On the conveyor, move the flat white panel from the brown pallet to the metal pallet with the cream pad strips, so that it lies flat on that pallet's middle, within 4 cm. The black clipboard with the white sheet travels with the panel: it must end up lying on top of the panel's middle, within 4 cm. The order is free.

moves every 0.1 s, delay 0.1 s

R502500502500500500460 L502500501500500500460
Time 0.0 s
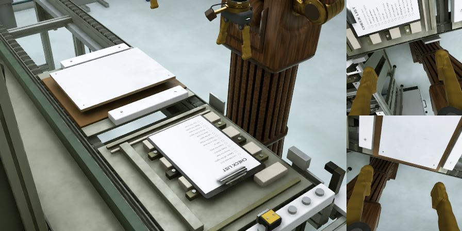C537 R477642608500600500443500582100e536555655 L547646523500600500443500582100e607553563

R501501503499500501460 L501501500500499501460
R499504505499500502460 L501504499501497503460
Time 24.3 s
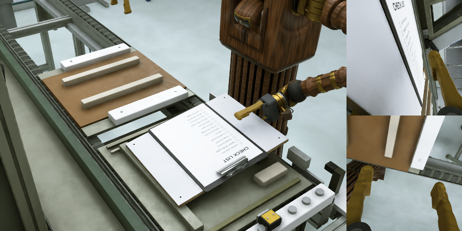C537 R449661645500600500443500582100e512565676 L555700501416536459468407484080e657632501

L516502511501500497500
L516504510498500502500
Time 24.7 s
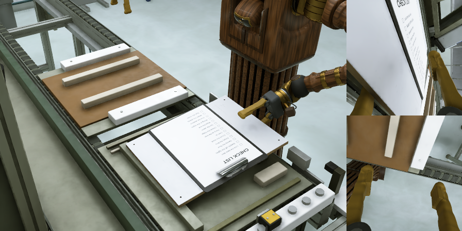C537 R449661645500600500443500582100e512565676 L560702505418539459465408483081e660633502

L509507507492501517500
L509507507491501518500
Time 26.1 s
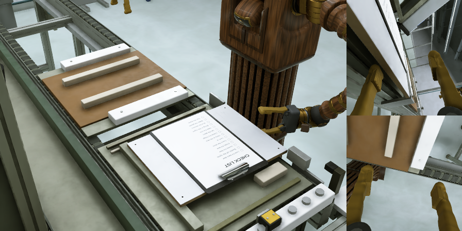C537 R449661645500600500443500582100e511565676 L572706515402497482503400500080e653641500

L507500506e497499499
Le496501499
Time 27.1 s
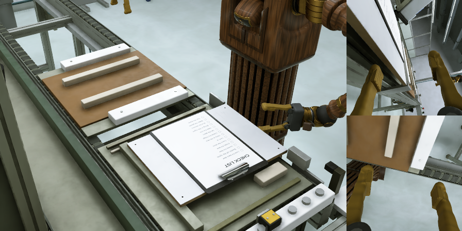C537 R449661645500600500443500582100e511565676 L574703518400500491500400500080e661638503

L490488501500500496500
L486491495
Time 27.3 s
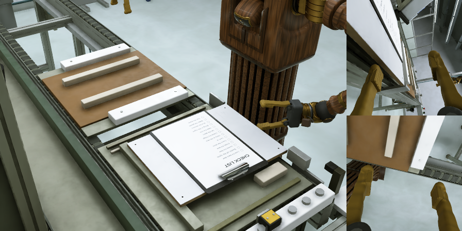C537 R449661645500600500443500582100e511565675 L572701519400502491498400500080e664636504

L483495491
L480497487
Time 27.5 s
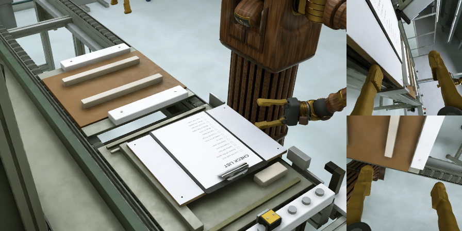C537 R449661645500600500443500582100e511565675 L570701518401504491496400500081e664636504

L479498485500501500500
L481498486
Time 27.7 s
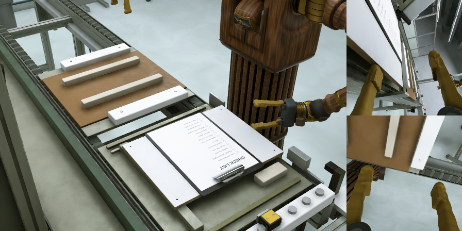C537 R449661645500600500443500582100e511565676 L567701516400504491496400500081e663636503

L486497490
L495495496499500499500
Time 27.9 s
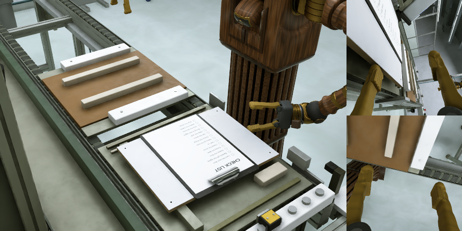C537 R449661645500600500443500582100e511565676 L563700513400504492496400499081e659635502

L504492502499500497500
L516485508500499494500
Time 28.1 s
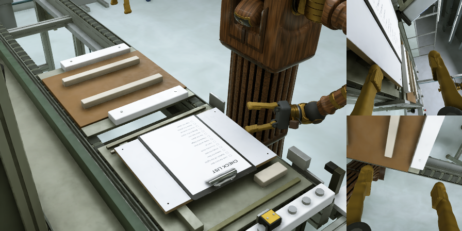C537 R449661645500600500443500582100e511565676 L562700513400505492495400500080e659635502

L524477513501499491500
L526468516502500489500e580516557
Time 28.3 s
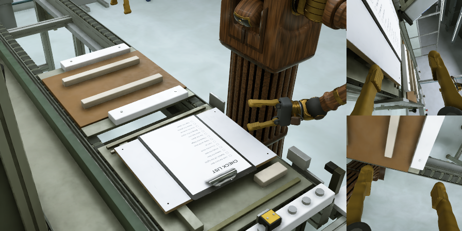C537 R448661645500600500443500582100e511565675 L565696514401511491489401499080e673635509

L526464514501500488500e568516561
L522470511501500489500e541507543
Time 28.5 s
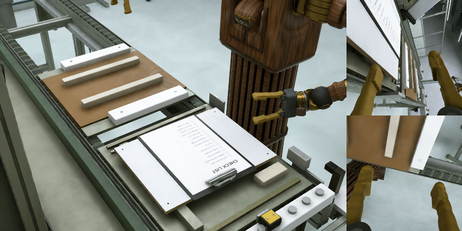C537 R449661645500600500443500582100e511565675 L568692516402515490485401498080e682638516

L516478508501501491500e518501522
L510488505e503500503
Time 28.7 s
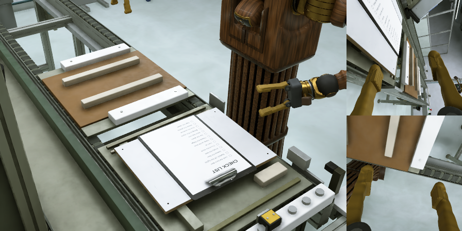C537 R449661645500600500443500582100e511565675 L571686519403524490476403498080e696639531

Le494501492
hold
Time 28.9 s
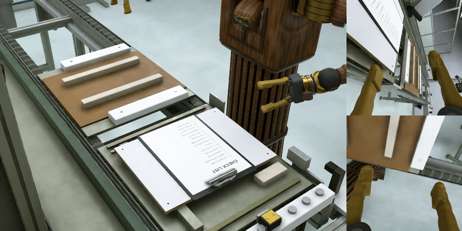C537 R449661645500600500443500582100e511565675 L572685519404526491474403497080e697639533

hold
hold
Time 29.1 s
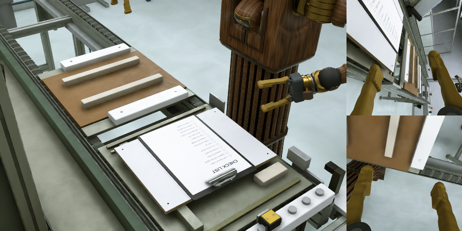C537 R449661645500600500443500582100e512565676 L572684519404525491475403498080e697640533

hold
hold
L506500499500500500500
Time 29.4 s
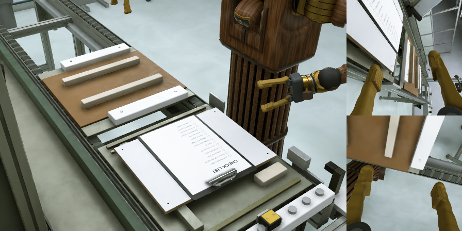C537 R449661645500600500443500582100e512565676 L572684519404525491475403498080e697640533

hold
hold
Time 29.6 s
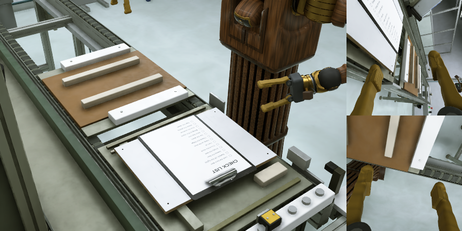C537 R449661645500600500443500582100e512565676 L572684519404526491475403498080e697640533

hold
hold
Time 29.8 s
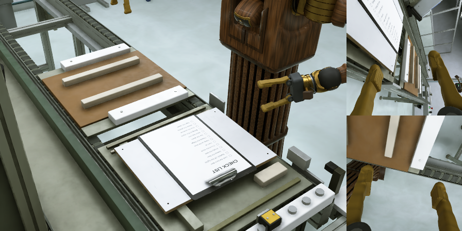C537 R449661645500600500443500582100e512565676 L572684519404526491475403498080e697640533

hold
hold
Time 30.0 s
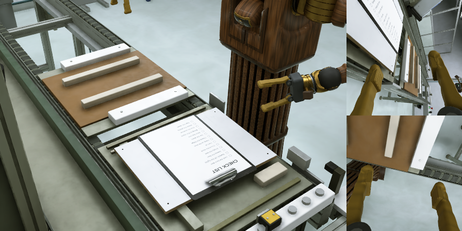C537 R449661645500600500443500582100e512565676 L572684519404526491475403498080e697640533

hold
hold
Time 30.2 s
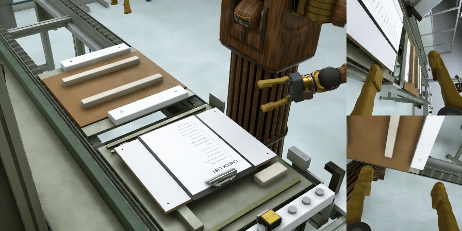C537 R449661645500600500443500582100e512565676 L572684519404526491475403498080e697640533

hold
hold
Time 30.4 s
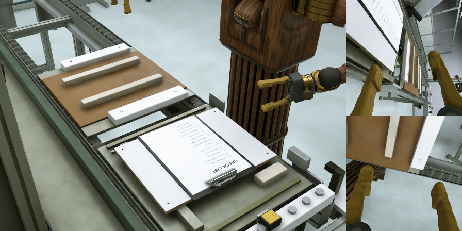C537 R449661645500600500443500582100e512565676 L572684519404526491475403498080e697640533

done
